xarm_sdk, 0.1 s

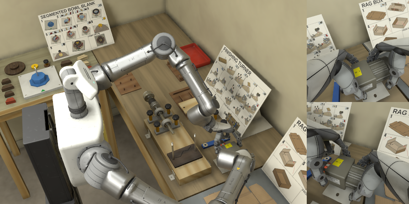R 669 -100 52, -6 42 -91, 99 14 0, 92, tips 10 -2 134, 25 107 136, 6 105 135, -12 104 131. L 660 -31 75, 5 -34 -94, -99 -14 0, 96, tips 10 4 134, 26 -109 135, 7 -109 135, -11 -45 66. Base. Camera 127 -1173 1492, 14 73 -66, 96 -26 -9
right.set_servo_cartesian([669.1, -99.6, 51.8, 180.0, -25.0, 98.0])
right.set_gripper_position(754)
right.move_thumb(10.0, -2.1, 133.8)
right.move_index(24.8, 106.7, 135.5)
right.move_middle(6.2, 105.4, 135.4)
right.move_ring(-11.7, 104.2, 131.2)
left.set_servo_cartesian([659.9, -31.0, 74.9, -180.0, -20.1, -82.2])
left.set_gripper_position(788)
left.move_thumb(9.8, 3.5, 133.6)
left.move_index(25.7, -109.0, 135.4)
left.move_middle(7.1, -108.7, 135.4)
left.move_ring(-10.6, -44.8, 66.4)
base.move(0.0, 0.0, 0.0)

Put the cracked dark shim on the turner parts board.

right.set_servo_cartesian([668.6, -99.3, 80.3, 180.0, -25.0, 98.1])
right.set_gripper_position(751)
right.move_thumb(10.2, -2.3, 133.8)
right.move_index(24.7, 106.0, 135.6)
right.move_middle(6.2, 104.6, 135.4)
right.move_ring(-11.6, 104.5, 131.1)
left.set_servo_cartesian([659.4, -30.4, 104.3, -180.0, -20.1, -82.3])
left.set_gripper_position(751)
left.move_thumb(9.8, 1.7, 133.4)
left.move_index(25.8, -105.9, 135.4)
left.move_middle(7.1, -106.3, 135.4)
left.move_ring(-10.6, -44.1, 70.1)
base.move(-0.1, 0.0, 0.0)
